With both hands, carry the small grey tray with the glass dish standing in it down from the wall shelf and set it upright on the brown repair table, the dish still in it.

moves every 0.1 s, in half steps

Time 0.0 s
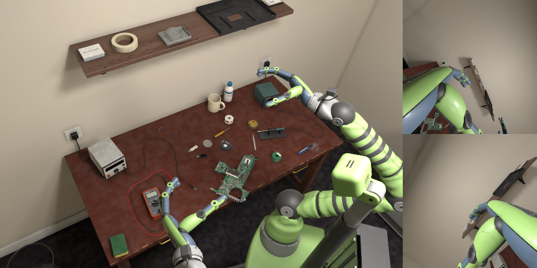C550 R558685457400505493493490599118t515472641i523610644m506610644e679747397 L505685360546496588584472454118t515527641i523390644m506390644e572725252

R499500502 L499500502
Li499500500m500502500
Li497500500m499521499
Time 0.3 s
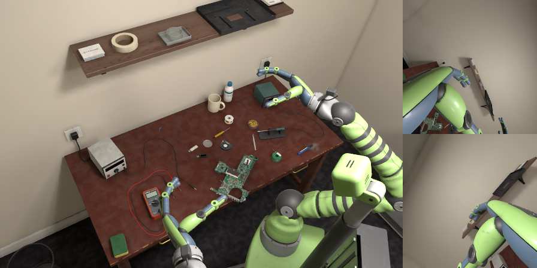C550 R558685457400505493493490599118t515472641i523610644m506610644e679747397 L505685360546496588584472454118t515528641i523390644m506391644e572725252

Li495500500m498554481
Li493500500m500568457
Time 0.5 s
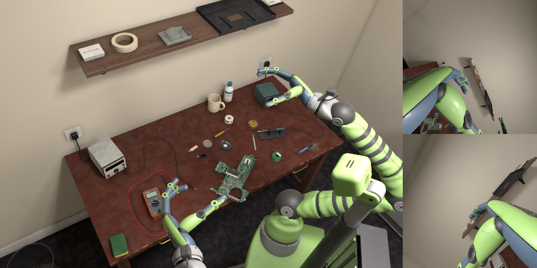C550 R558685457400505493493490599118t515472641i523610644m506610644e679747397 L505685360546496588584472454103t515528641i519390644m504430634e572725252

Lm502551442
hold
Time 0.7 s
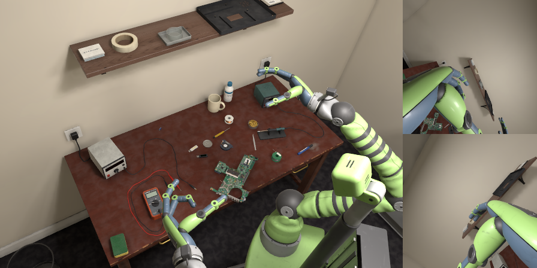C550 R558685457400505493493490599118t515472641i523610644m506610644e679747397 L505685360546496588584472454086t515528641i515390644m506464593e572725252

hold
Lm500501494
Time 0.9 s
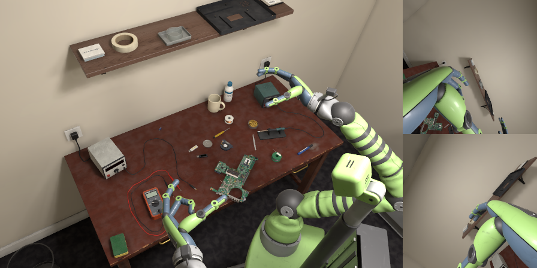C550 R558685457400505493493490599118t515472641i523610644m506610644e679747397 L505685360546496588584472454085t515528641i515390644m507466583e572725252

hold
R499494502 L499494502
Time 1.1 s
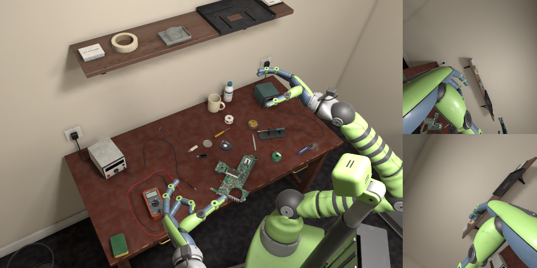C550 R558685457400505493493490599118t515472641i523610644m506610644e679747397 L505685360546496588584472454085t515528641i515390644m507466581e572725252

R499482502e500482500 L499482502e500482500
R499464502e500464500 L499464502e500464500
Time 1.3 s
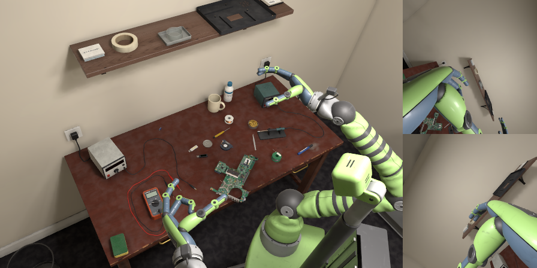C550 R558684457400505493493490599118t515472641i523610644m506610644e679746397 L505683360546496588584472454085t515528641i515390644m506466581e572725252

R499446502e500448500 L499446502e499448502
R499436502e497440501 L500434500e498442504
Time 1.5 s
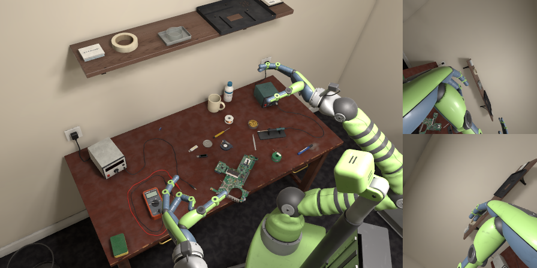C550 R558679457400505493493490599118t515472641i523610644m506610644e679742397 L505679360546496588584472454085t515528641i515390644m506466581e572721252

R499436502e497440501 L500434500e498442504
R499438502e497442501 L499438502e499442502
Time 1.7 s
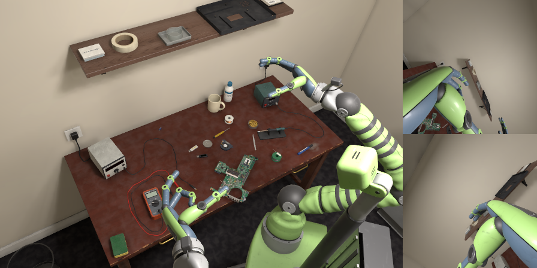C550 R558674457400505493493490599118t515472641i523610644m506610644e678737397 L505673360546496588584472454085t515528641i515390644m506466581e572716253

R499442502e500444500 L499442502e499444502
R499444502e500446500 L499446502e500444500
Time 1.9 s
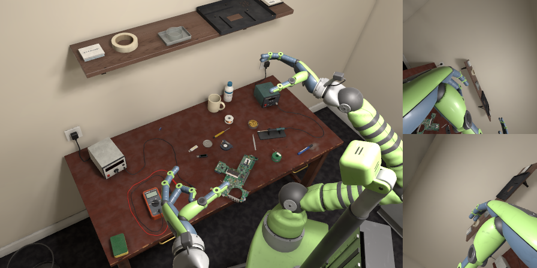C550 R558669457400505493493490599118t515472641i523610644m506610644e678733397 L505669360546496588584472454085t515528641i515390644m506466581e572712253

R499450502e503448499 L499450502e501446498
R499462502e506454497 L499462502e503452495
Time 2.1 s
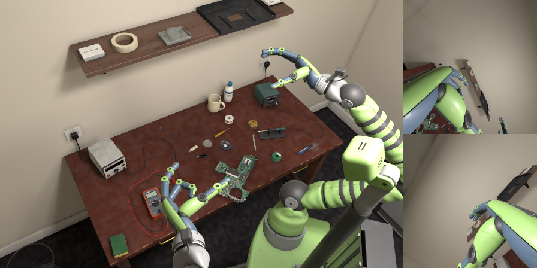C550 R558665457400505493493490599118t515472641i523610644m506610644e678728397 L505665360546496588584472454085t515528641i515390644m506466581e572707253

L499476502
hold
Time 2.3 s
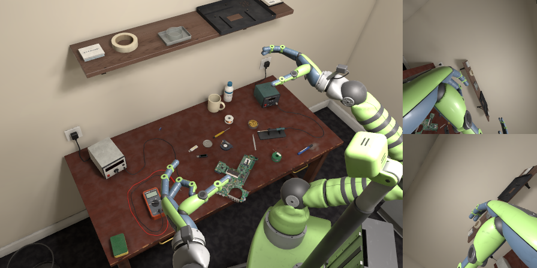C550 R558664457400505493493490599118t515472641i523610644m506610644e679725397 L505663360546496588584472454085t515528641i515390644m506466581e572704252

hold
hold
hold
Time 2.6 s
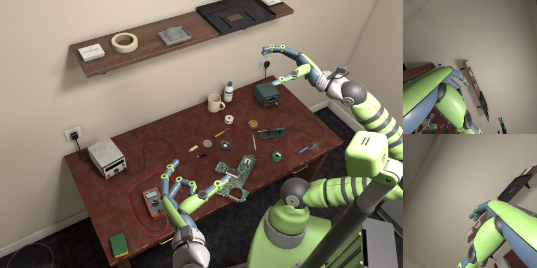C550 R558663457400505493493490599118t515472641i523610644m506610644e679725396 L505663360546496588584472454085t515528641i515390644m506466581e572703252

R495502513502500496500t500501500i500499500m500499500 L494504515496500503500t500499500i500501500
R488506528504500493500t500506502i500493500m500493500 L487510529495498504500t500494502i500507500
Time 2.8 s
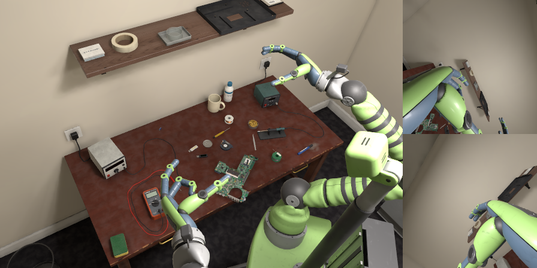C550 R558664457400506493493490599118t515473641i523609644m506610644e679725397 L505663361546497589585472455083t515527641i515390644m506466581e572703252

R479514550506500488500t500511502i500488500m500488500 L477520553491496509500t500489502i500512500
R471520569508500484500t500512504i500488500m500488500 L468528576489494512500t500488504i500512500
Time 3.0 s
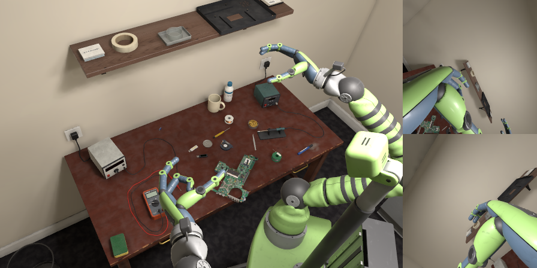C550 R556665461401510493492488599105t515481643i523601644m506601644e678723399 L503665365545500589586473456072t515519643i515399644m506466581e571702254

R463526589511500479500t500513500i500488500m500488500 L459538598485494517500t500487500i500512500
R456530603513500475500t500510500i500488500m500488500 L453544613483492520500t500490500i500512500
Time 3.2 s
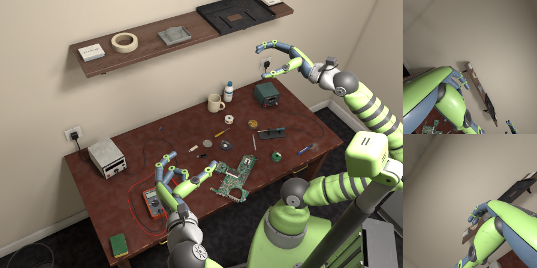C550 R553667468401516494491486599090t515489644i523594644m506594644e677721404 L499668372544506590588475459060t515511644i515406644m506466581e569699259

R450532614514500473500t500509499i500488500m500488500 L450548623482492522500t500491499i500512500
R448536617515502472500t500507501i500488500m500488500 L447550628482490522500t500493501i500512500
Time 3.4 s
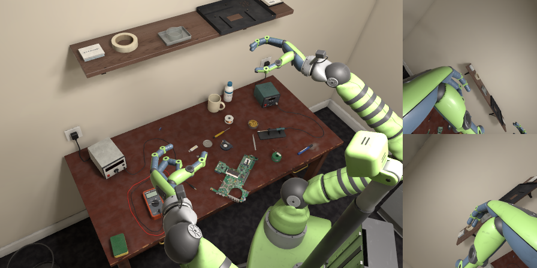C550 R550670477403524494490483598078t515493644i523586644m506586644e674717410 L495673382541513590590479462052t515507644i515414644m506466581e566697265

R448536617516502470500i500488500m500488500 L447550628482490522500i500512500
R449536616516502470500i500488500m500488500 L447550628484490523500i500512500
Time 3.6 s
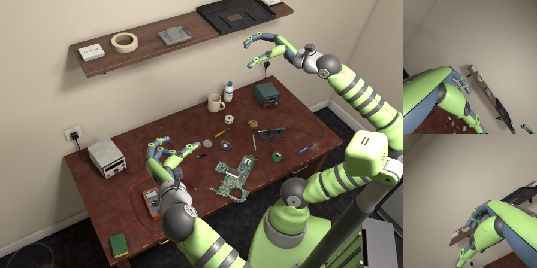C550 R545674487405532496489479597069t515495646i523578644m506579644e671713417 L491677393538520590592483465046t515505646i515422644m506466581e563694272

R449536616516500470500t500505498i500488500m500488500e448458588 L448550626484490523500t500495498i500512500
R447536617517500468500t500505500i500488500m500488500e442460587 L447550628484488523500t500495500i500512500
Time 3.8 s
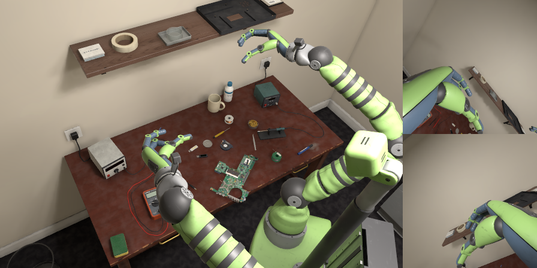C550 R542677496408540497487476596058t515497645i523571644m506571644e667709424 L486682403534527590594487468040t515503645i515429644m506466581e560692280

R447536617518500469500t500509501i500488500m500488500e435462586 L447550628484488523500t500491501i500512500
R445536616518502469500t500512502i500488500m500488500e428464578 L449550629486488522500t500488502i500510500
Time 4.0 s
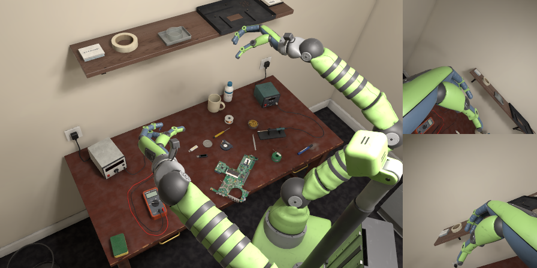C550 R537681506412548499484473595045t515503645i523563644m506564644e662706431 L482686414529533590596492472032t516498645i515437644m506466581e557690289

R445536616518502469500t500512501i500494500m500495500 L450550627488488523500t499488501i500505500
R445536616517502466500t500512501i500494500m500495500 L451550626488488523500t499488501i500503500
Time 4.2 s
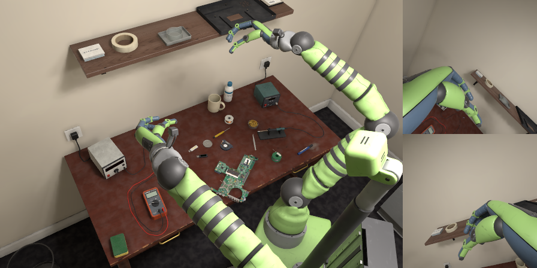C550 R533684516417556502482470594033t515510646i523558644m506559644e656703437 L477690424525538589597497475024t516491646i515440644m506465581e554690297

R445536616518500464500t500512501m500496500 L451552626491488522500t499488501
R442538616520500465500t500512500 L451550626491488522500t499488500
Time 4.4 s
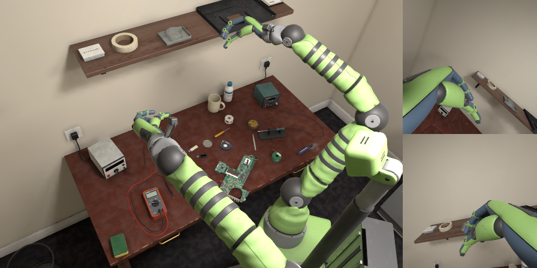C550 R529688525423564505479467592023t515518647i523556644m506556644e649701443 L473695434519542588597502478018t516485647i515441644m506465581e551690307

R442538616521500464500t499500500m500499500 L450552627493486521500t499499500i500503499
R440538616521502464500t500506500i499495498m500497499 L451550626495486522500t499499500i500505499m500501497
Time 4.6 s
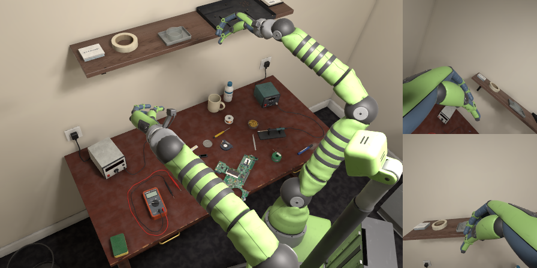C550 R525692535430571508475465590020t515520647i523555644m506556644e641699449 L468699445514546588598507481015t516484647i515442644m506465580e549691317

R439538617522502462500t500502500i500500499m500500499 L453550626500486522500t499496500i500501500m500502500
R438540616523502460500t500505500i500501500m500500499 L454550625501486523500t499495500i500499500m500501501
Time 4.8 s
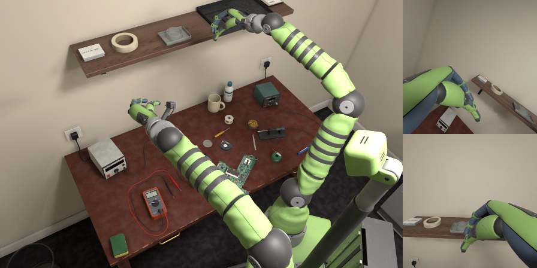C550 R520695545438577513471463588016t515523647i523553643m506555643e631697453 L464703455508547588598513485013t516483647i515443644m506465580e547694327

R436540615524502458500t500501500m500501500 L453550622506484523500t499495500
R435540613525500456500t500506500i499496499m500498500 L456548619510484523500t499495500
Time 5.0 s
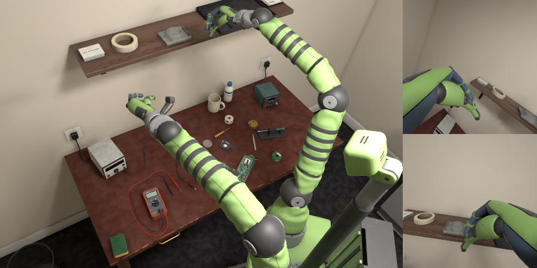C550 R515699555448583518467461586016t515524647i523555644m506555643e619695457 L459708465501546589597519489013t516481647i515442643m506465580e546697337

R438540607525500456500t500513500i499492497m500496499 L461544610516484522500t499499500i500501500
R441538600525500456500t500501500i500501501m500501501 L466540602521484520500t499497500i500503499m500501498
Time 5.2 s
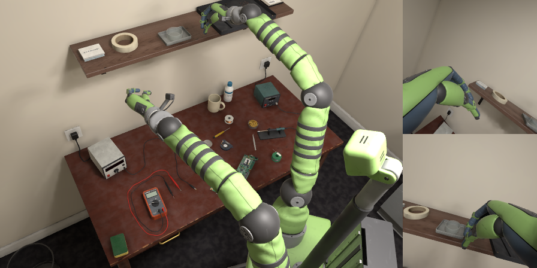C550 R511703565458588523462460583004t515532647i522549642m506553643e605696460 L455711475495542590596526494011t516480647i515442643m506465581e545701347

R447532585523502460500t500498500i501505502m500502501 L473532583525486517500t499500500i500499500m500501500
R455528569520502465500 L479526566527488514500t499496500i500502499m500501499
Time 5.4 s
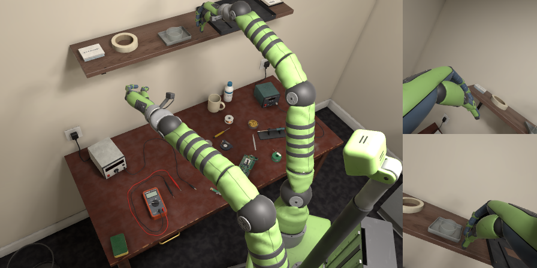C550 R507706572468591528457460581012t515528647i523555644m506555644e592698463 L453714482489536593595530499011t516480647i516443643m506465580e545706355

R466520548516500472500 L486518545524490510500m501501497
R477514531513500480500 L490512528520494508500m501500496
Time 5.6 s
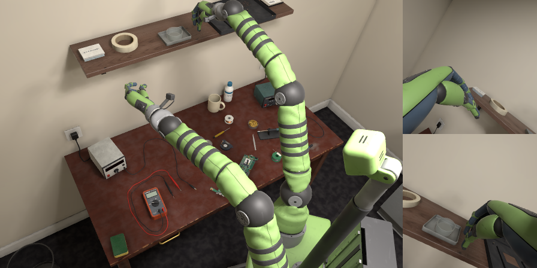C550 R504708577476591532454460579013t515527647i523556644m506555644e584701466 L451715486486529595594533504008t517478647i516444643m506465579e545709360

R487506516 L497504514513496505500m500500496
Lt499500499i500498501m500501503
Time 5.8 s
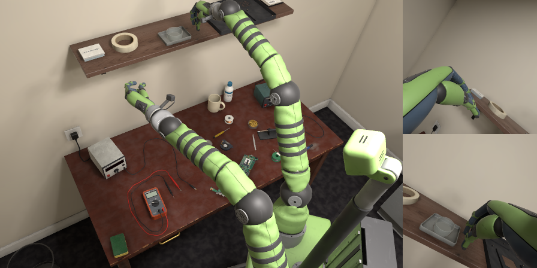C550 R503709578479592534453460578013t515527647i523556644m506555644e581702467 L451715487485526595594534506008t517477647i516445642m506465578e545711362

Lt499497499i500501500m500502501
L502498496502500501500t498499499i499497501m500502504
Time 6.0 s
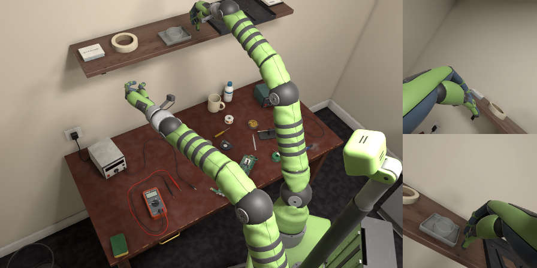C550 R503709579479591534453460578013t515527647i523556644m506555644e580703468 L451715488485525596594534506006t517475647i516444643m506465580e545711363

R504498497 L502498496m500501502
hold
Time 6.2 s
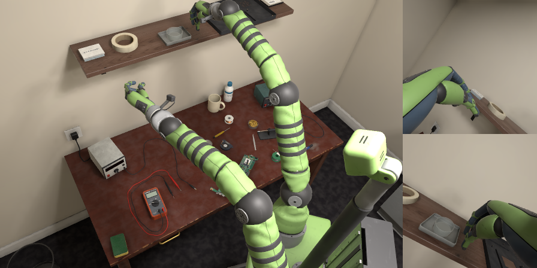C550 R503709579479591535453460578013t515527647i523556644m506555644e580703468 L451715488485525596594534506006t516475646i515442644m506466581e545711363

Lt499502499
Lm500501501
R503496495
R504494493 L503496495
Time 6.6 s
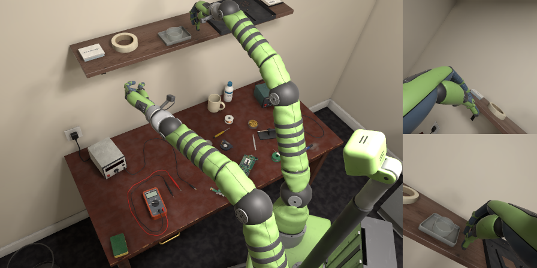C550 R503709579479591535453460578013t515527647i523556644m506555644e580703468 L451715488485525596594534506006t516474646i515441644m506466581e545711363

R505492491 L504494493
Lm500500502
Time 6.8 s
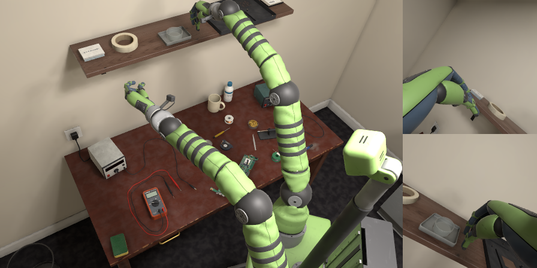C550 R503709579479591535453460578013t515527647i523556644m506555644e580702467 L451715487485525596594534506006t517474646i515441644m506466581e545711363

L505496496t499503498
hold
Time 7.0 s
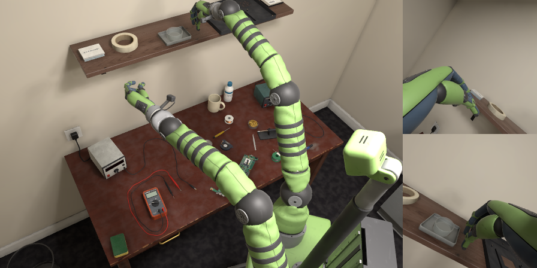C550 R504708578479591535453460578013t515527647i523556644m506555644e581702467 L451715487485525596594534506005t517473646i515441644m506465582e545711362

hold
hold
R495502502
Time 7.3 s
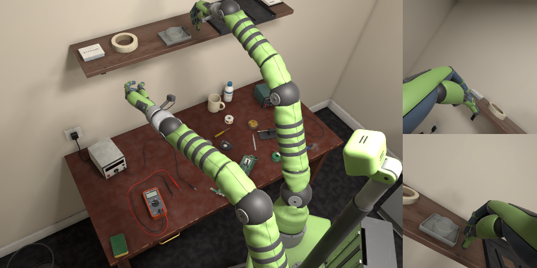C550 R503708578479591535453460578013t515527647i523556644m506555644e581702467 L451715487485525596594534506004t517472646i515441644m506465582e545711362

R484508505
R470520514496500498500
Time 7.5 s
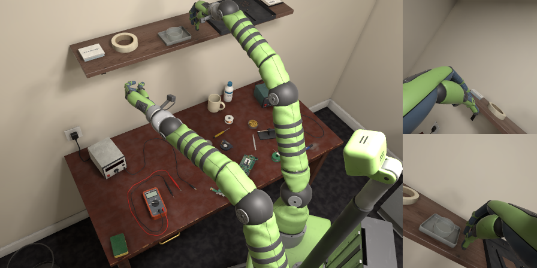C550 R502709579479591534453460578013t515527647i523556644m506555644e579703468 L451715487485525596594534506004t517472646i515441644m506465582e545711362

R461534518496500495500
R460552520490500493500
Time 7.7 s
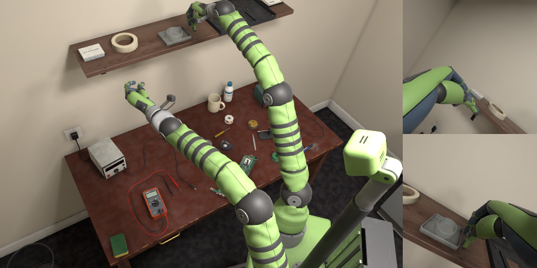C550 R499712581480592533452462579013t515527647i523556644m506555644e576706470 L451715487485525596594534506004t517472646i515441644m506465582e545711362

R464566517487500491500 Lm499501501
R476568512484502492500
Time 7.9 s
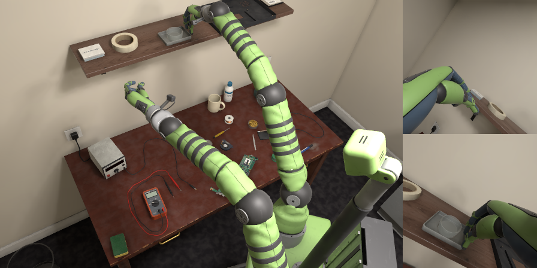C550 R496718582483594529451466580013t515527647i523556644m506555644e571709473 L451715487485525596594534506003t517472646i515441644m506466583e545711362

R485564508486502493500
R495552502488500494500
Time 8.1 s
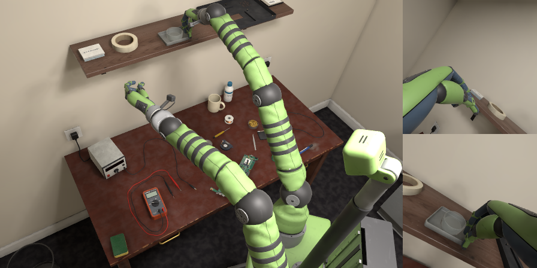C550 R495723583485596525451471582013t515527647i523556644m506555644e568712476 L451715487485525596594534506003t517471646i515441644m505466583e545711362

R498538499491500495500 Li500501500
R501522498
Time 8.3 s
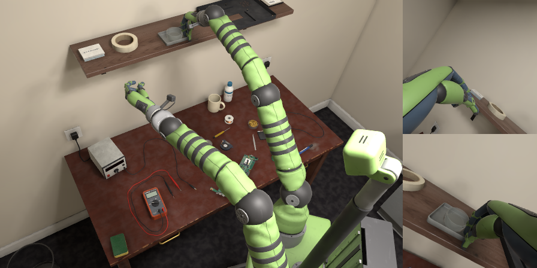C550 R494727583486596523451473583013t515527647i523556644m506555644e567714477 L451715487485525596594534506003t517471646i515441644m505466583e545711362

R502510496
Lt498505499
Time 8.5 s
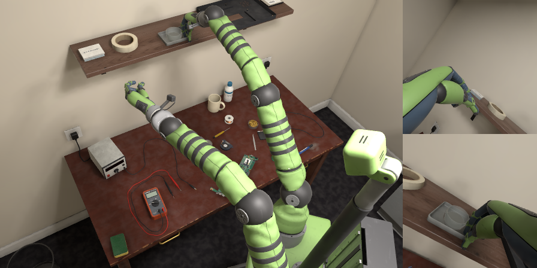C550 R494727583486596522451474583013t515528647i523556644m506555644e567714477 L451715487485525596594534506003t517471646i515441644m505466583e545711362

Rt500501500i500496500m500497500
Rt500503499i500494500m500495500
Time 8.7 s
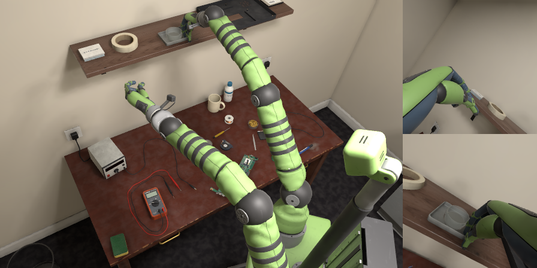C550 R494727583486597522451474583010t515528647i523554644m506554644e567714477 L451715487485525596594534506004t516472646i515441644m505466583e545711362

Rm500495500
Rt500504500i500494500m500495500
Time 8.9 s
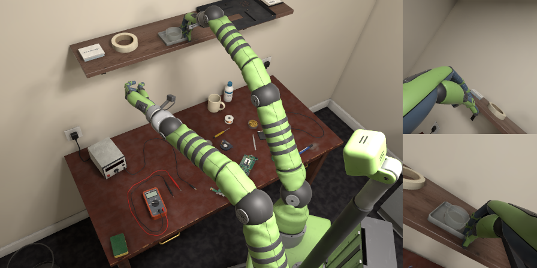C550 R494727583486597522451474583006t515530646i523550644m506550644e567714477 L451715487485525596594534506004t516472646i515441644m505466583e545711362

Rt500505500i500494500m500495500 Lm499500500
Rm500495500 Lt499504500i501500500
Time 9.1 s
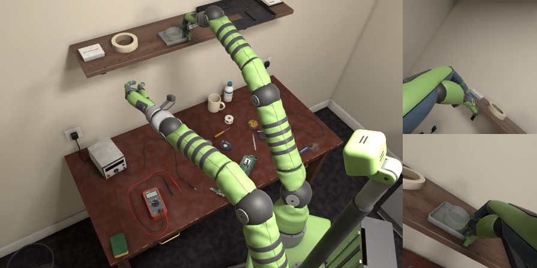C550 R494727583486597522451474583002t515531646i524548645m506548644e567714477 L451715487485525596594534506004t516473646i515441644m505466583e545711362

Rt500503500i499497498m500499499
Rt501511500i498493496m500498498
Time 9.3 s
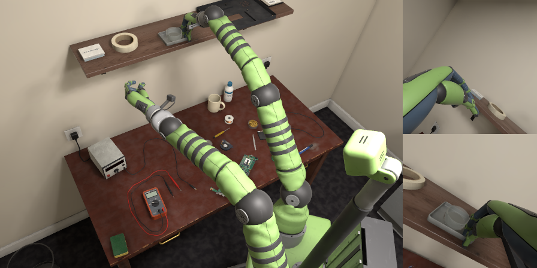C550 R494727583486597522451474583002t515530646i523547644m506548644e567714477 L451715487485525596594534506006t516475647i516441644m505466583e545711362

Rt501519498i497490494m500496496
Rt502521498i497489494m500495497
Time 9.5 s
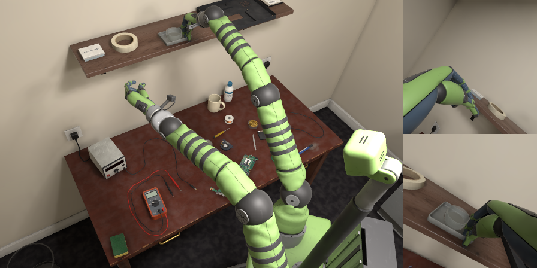C550 R494728583486597522451474583000t514532646i523547644m506548643e567714477 L451715487485525596594534506007t516476647i516441644m505466583e545711362

Ri497488494m499494497
Rm499493497
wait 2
